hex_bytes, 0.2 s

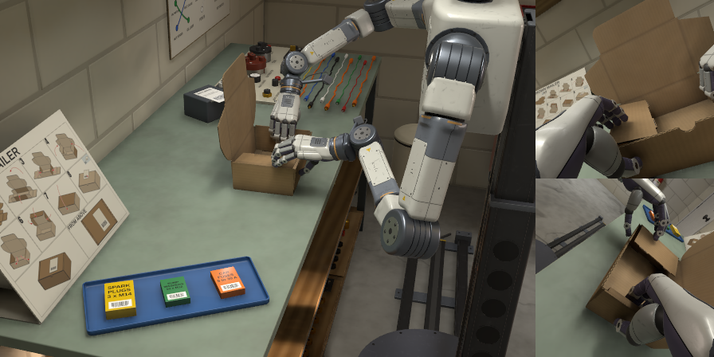R 74 824 1770, 0 100 1, -22 1 -98, 6, tips 16 35 124, 20 56 124, 4 57 125, -12 58 120, -27 58 109. L 68 789 1557, -48 82 32, 85 52 -5, 60, tips 15 -10 124, 21 -84 125, 4 -85 125, -12 -86 121, -28 -87 109. Base. Camera 1704, 1 47 88, 100 -1 0

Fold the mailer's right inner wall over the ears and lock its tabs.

800800800800800800DBC7FE7BE7FC80184280080183F80280083A80580084280080080080080080080088B80080080080080080080580C807800800800800800800800800800
